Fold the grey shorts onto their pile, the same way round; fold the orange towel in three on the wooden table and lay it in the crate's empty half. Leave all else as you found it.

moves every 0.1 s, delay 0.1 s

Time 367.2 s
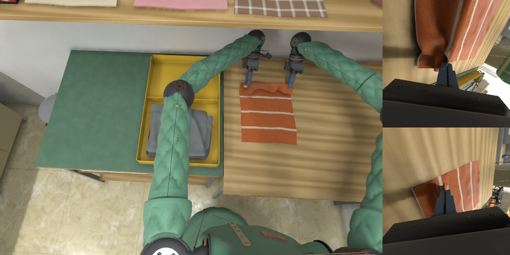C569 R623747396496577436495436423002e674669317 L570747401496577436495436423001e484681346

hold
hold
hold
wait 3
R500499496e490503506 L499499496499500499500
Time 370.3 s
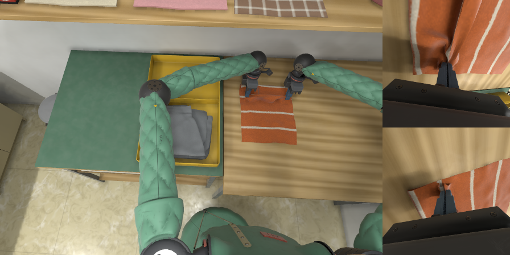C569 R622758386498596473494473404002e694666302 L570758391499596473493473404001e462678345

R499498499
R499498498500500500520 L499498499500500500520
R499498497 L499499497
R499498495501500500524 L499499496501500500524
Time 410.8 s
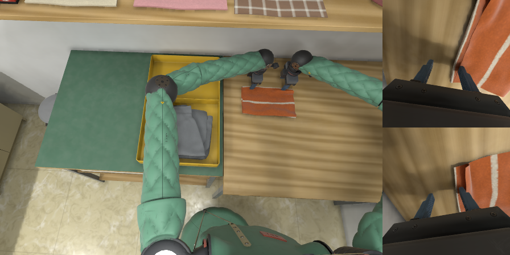C569 R620757408501600508494508401059e691664304 L578757411500600509493509401062e468673346

R505490490498500500500 L494490492498500500500
R506492486498500500500 L493492488498500500500
R505493484498500500500e502498498 L493494485497500500500e499500500
R504496483498500500497 L493496484497500500500e499501500
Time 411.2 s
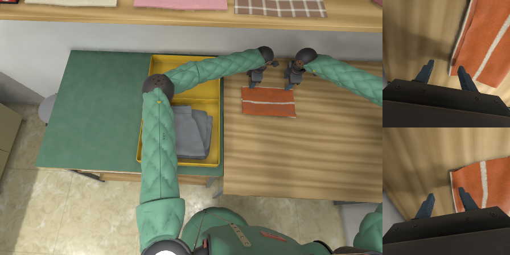C569 R623753404501600505494505400059e694663302 L576752408500600506494506400059e465672346

R505498484497500500500 L493498485498500500500
R504501484497500500500 L494501486497500500497
R504502484498500500500 L494502486497500500500
R503503486498500500500 L495503488498500500500
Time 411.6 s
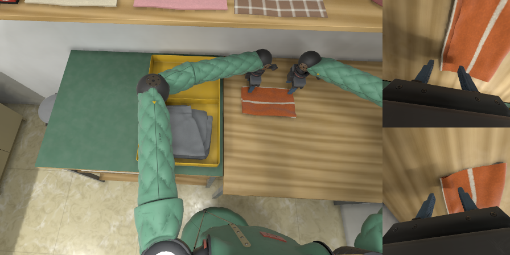C569 R625752398500600502494502400056e698661298 L573752402500600502494502400056e461671346

R501503490 L496504490
R500504493 L498505493499500500500
R500505495 L498504495
L499502497
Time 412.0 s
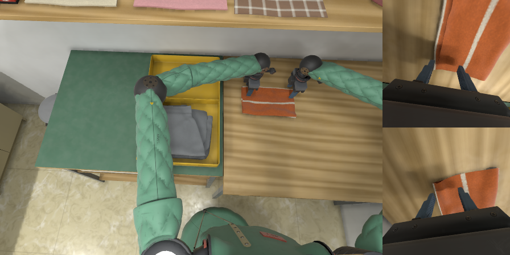C569 R626754393500600500494500400056e700662296 L572754398500600500494500400056e459672345

hold
hold
hold
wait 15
R499500497 L499500498
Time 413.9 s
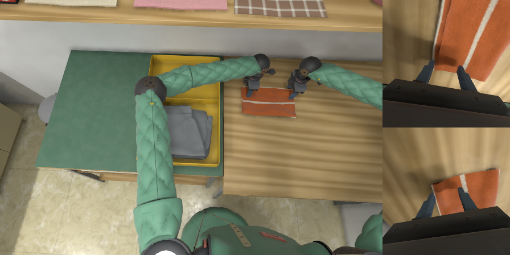C569 R626756393500600500494500400056e700663296 L572756397500600499494499400056e459673345

R499501496 L499501496
R499503496 L499503495
R498504496 L498504495
R498505496 L498505496
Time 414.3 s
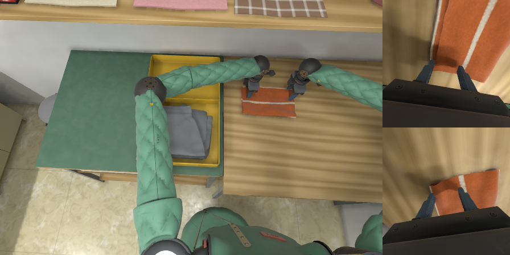C569 R626757392500600500494500400056e700663296 L572757396500600499494499400056e458674345

R499505497 L499505497
R500503498 L500504498
R500502499 L500502499
L499500499
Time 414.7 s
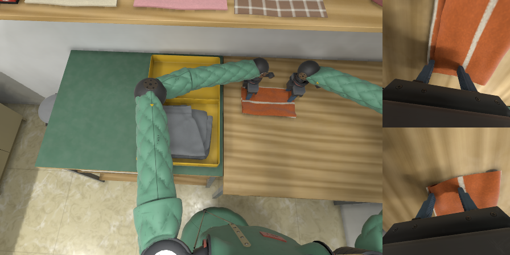C569 R626760391500600500494500400056e700664295 L572760395500600499494499400056e458675345

hold
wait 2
R499499499
R499500499 L499501499
R499501499
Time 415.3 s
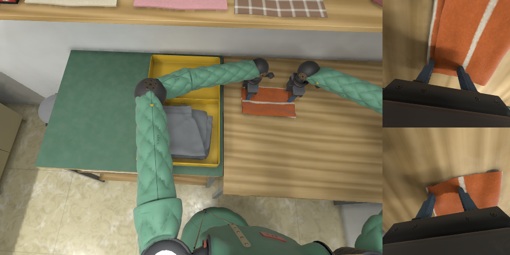C569 R626760391500600500494500400056e700665295 L571760395500600499494499400056e458676345

R499501499
R499501499 L500500499
R499501499
R499502499 L499500499
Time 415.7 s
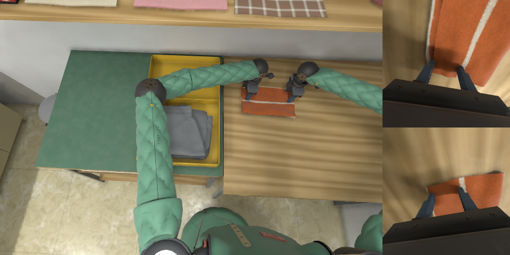C569 R626761391500600500494500400056e700665296 L571761395500600499494499400056e458676345

R499502499 L499501499
R499502499499500500490 L499502499500500500490
R499501499499500500490 L499502500500500500490
R499502499500500500490 L499502500499500500490
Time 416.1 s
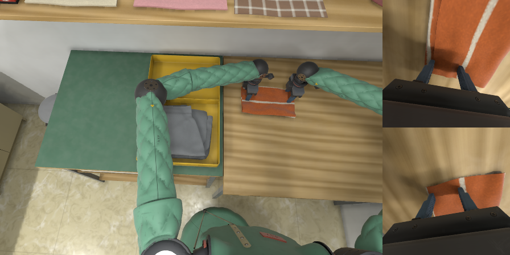C569 R626762391500600500494500400056e700666296 L572761395500600499494499400056e459677345

L499502499
L499502498500500500503
hold
R499501498500500500494 L499502499500500500490
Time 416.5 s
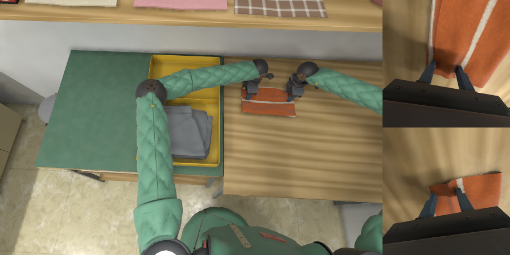C569 R626762391500600500494500400046e700666296 L571762395500600499494499400049e459677345

L499502499500500500490
L499502499499500500490
R499502499
R499502499499500500491 L499502498500500500493
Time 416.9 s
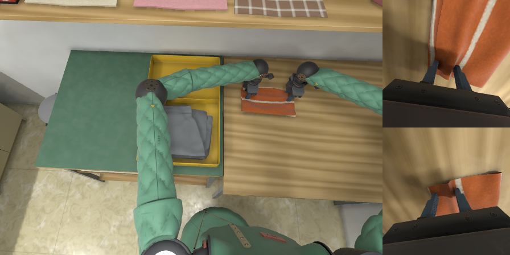C569 R626762391500600500494500400041e700666296 L572762395500600499493499400039e459677345

hold
R499501498500500500500
R499501498500500500503
R499502498500500500494 L499502498499500500493
